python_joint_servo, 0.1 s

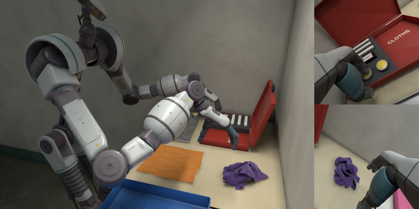R joints 65 25 -51 113 23 -98 55, 693 -17 209, 0 0 -100, 100 0 0, 119, tips 21 -14 152, 30 130 154, 6 130 155. L joints 14 37 24 102 46 -72 -12, 578 599 67, 2 0 -100, -100 0 -2, 42, tips 21 -26 153, 30 -88 154, 6 -89 154. Torso joints 511. Base. Camera 785 -1063 802, -30 87 -38, 94 33 0
right.servo_j([1.130, 0.440, -0.884, 1.965, 0.405, -1.708, 0.957])
right.gripper.move(0.119)
right.move_thumb(0.021, -0.014, 0.152)
right.move_index(0.030, 0.130, 0.154)
right.move_middle(0.006, 0.130, 0.155)
left.servo_j([0.239, 0.644, 0.426, 1.782, 0.798, -1.256, -0.203])
left.gripper.move(0.042)
left.move_thumb(0.021, -0.026, 0.153)
left.move_index(0.030, -0.088, 0.154)
left.move_middle(0.006, -0.089, 0.154)
torso.move(0.511)
base.move(0.000, 0.000, 0.000)

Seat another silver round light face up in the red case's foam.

right.servo_j([1.136, 0.435, -0.885, 1.959, 0.404, -1.710, 0.955])
left.servo_j([0.243, 0.643, 0.410, 1.760, 0.792, -1.254, -0.207])
left.gripper.move(0.044)
left.move_thumb(0.022, -0.027, 0.153)
left.move_index(0.030, -0.091, 0.155)
left.move_middle(0.006, -0.090, 0.155)
torso.move(0.510)
